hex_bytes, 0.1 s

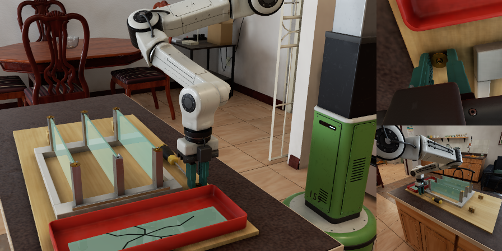R 28 521 975, 0 100 1, -90 0 -43, 22. Base. Camera 551, 0 35 94, 100 -1 0

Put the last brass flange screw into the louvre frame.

800801736800800800C92800800800
